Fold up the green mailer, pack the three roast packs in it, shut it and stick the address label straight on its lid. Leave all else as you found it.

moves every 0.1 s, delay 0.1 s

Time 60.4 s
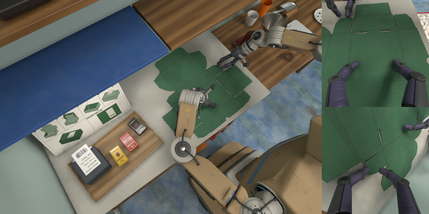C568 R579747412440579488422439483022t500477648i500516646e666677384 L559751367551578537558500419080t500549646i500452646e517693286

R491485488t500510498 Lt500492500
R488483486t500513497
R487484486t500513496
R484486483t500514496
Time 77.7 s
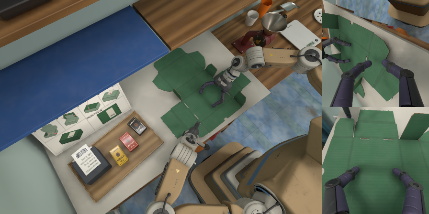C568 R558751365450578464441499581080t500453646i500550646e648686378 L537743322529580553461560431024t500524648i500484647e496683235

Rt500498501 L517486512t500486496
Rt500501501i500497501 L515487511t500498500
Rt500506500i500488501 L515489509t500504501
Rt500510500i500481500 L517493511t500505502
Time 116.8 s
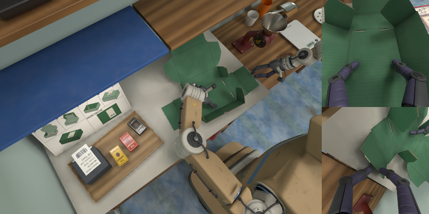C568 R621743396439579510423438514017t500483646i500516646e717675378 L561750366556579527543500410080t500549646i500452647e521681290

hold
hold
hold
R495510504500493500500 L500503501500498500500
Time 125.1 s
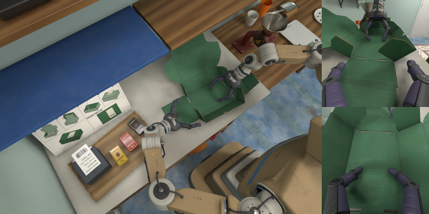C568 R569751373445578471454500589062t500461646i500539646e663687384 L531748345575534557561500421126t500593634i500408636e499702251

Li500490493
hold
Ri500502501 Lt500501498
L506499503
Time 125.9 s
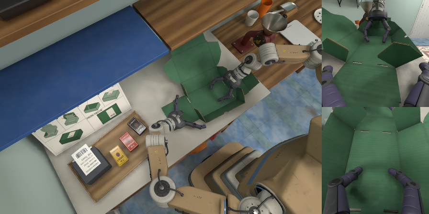C568 R569751373445578471454500589062t500461646i500539646e663687384 L538749350575534558562497422126t500601627i500398629e500705253

L505501508
L498500508498498499500
L494499510498497499500
L492498513
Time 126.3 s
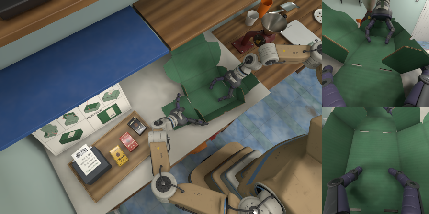C568 R569751373444578471454500589062t500460646i500539647e663687385 L539750353574534558563493423126t500602626i500398629e501706256

L492497516499500499500
L495499515499502499500
Ri500502501 L499500512499504500500
L503500509500507500500
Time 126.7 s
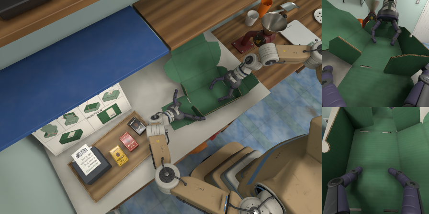C568 R569751373444578472454499589062t500461646i500539647e663687385 L536750359576534555561490421126t500602626i500398629e505705266

L506500508500509501500
L508500507500510501500
Rt500499500 L507500506500509501500
L506498504502506501500
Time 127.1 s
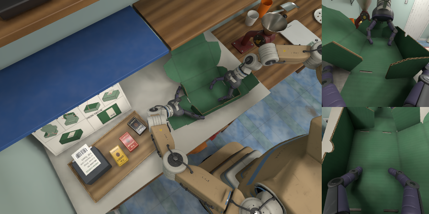C568 R569751373444578472454499589062t500461646i500539647e663687384 L539750361584534543549490413126t500602626i500398629e512703279

L504495503504503501500t500498501
Ri500502501 L503492501505501500500
L504489500505501498500
L506486498505502497500
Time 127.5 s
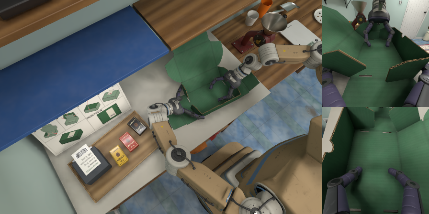C568 R569751373444578472454499589062t500460646i500539647e663687385 L540748361585531542546494411126t500601626i500398629e513703280

L508485496506503497500
L510488494505503498500
L511491493504503499500
Rt500500501 L511493494503503499500
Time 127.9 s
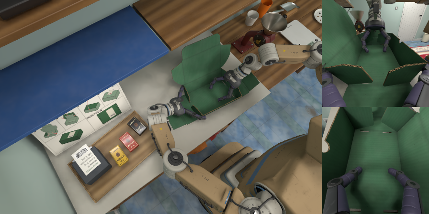C568 R569751373444578472454499589062t500460646i500539646e663687385 L542744360587525542543498410126t500601626i500397628e510703277

Ri500502501
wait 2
Ri500501501 Lt500499501i500502502
Lt500493507i500509508
Rt500498501 Lt500484514i500519514
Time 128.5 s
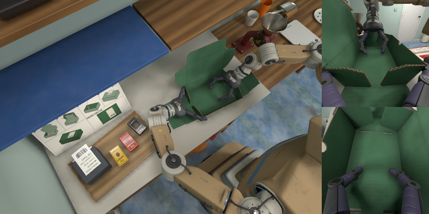C568 R569751373444578472454500589062t500461646i500540646e663687385 L543743359588524542543499410126t500601626i500396627e509704275

Ri500500501 Lt500477518i500528519
Lt500477515i500529518
Lt500484510
Lt500487506i500520510
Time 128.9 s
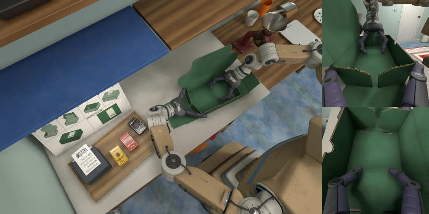C568 R569751373445578472454500589062t500461646i500540646e663687385 L542743358588524541543499410126t500586640i500409637e509703275

Lt500487506i500521511
Rt500498500i500499501 Lt500486506i500524511
R501509497 Lt500496503i500501501
Lt500501499i500496497
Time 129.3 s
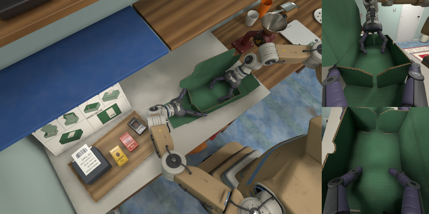C568 R569751373445578472454500589063t500460646i500540646e663687385 L542743358588524541542499409126t500581643i500413640e509703275

Li500494496
Li500497498
Rt500499501 Lt500497502i500504503
Li500509506
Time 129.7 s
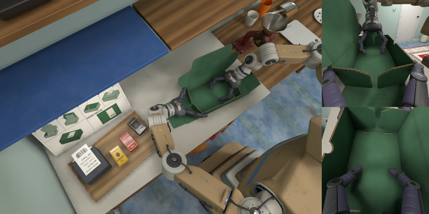C568 R569751373445578472454499589063t500460646i500539646e663687385 L543743359588524540541499409126t500586639i500403633e509703276

hold
hold
hold
Rt500499501
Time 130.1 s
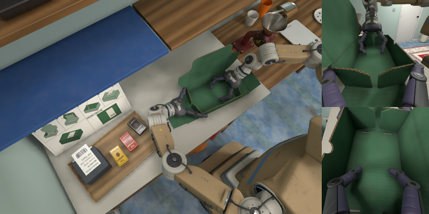C568 R569751373445578472454500589063t500460646i500539646e663687385 L543743358588524540541499409126t500587639i500405634e510703276

Ri500499501
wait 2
R503503497500501499500t500512500i500488500 L506498500
R505495497500503499500 L507498499
R504480498t500512500
R504464500t500513500i500488500
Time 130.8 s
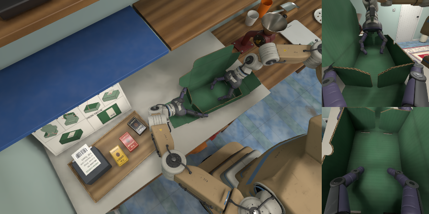C568 R570750373445579473456500590048t500468646i500533647e664687385 L544743359589524540541499409126t500586640i500407635e509703275

R509455502t500512500i500488500
R515452505t500506500i500489500e511470498
R526454510501499500500t500504500i500495500e520472499 Li500506504
R536461516503498500500t500505498i500494498e528478500
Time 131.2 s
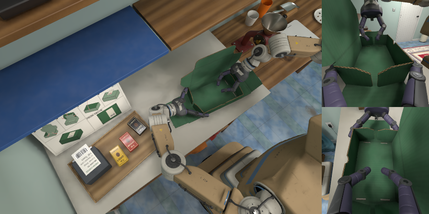C568 R573733374444579473456500590022t500482646i500520647e668677385 L544743359589524540541500409126t500585640i500407636e509703275

R544474520508493502500t500515494i500482492e536486501
R548485521514488504500t500504498i500493498e541491500
R550493523518484505500t500507498i500489496e544497499
R550498522520482505500t500492503i500509504e544499496 L501499498
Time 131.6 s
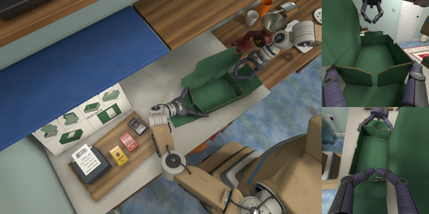C568 R594721384443580479446483583000t500491643i500508643e690670385 L544743359589524540541500409126t500585640i500409637e509703275

R546501521522481505500t500493503
R541502518524480505500i500509504
R533502515525479504500
R523503511524480503500
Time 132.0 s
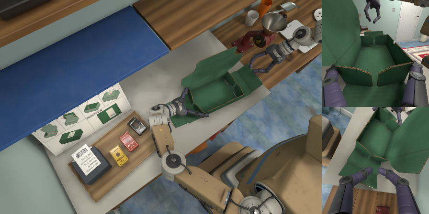C568 R611721392441580489431457558014t500484646i500514646e704671382 L544743358589524540541500409126t500585640i500409637e509703275

R517507508524481502500
R513512506524481502500
R509525504518486502500
R505536502510492501500
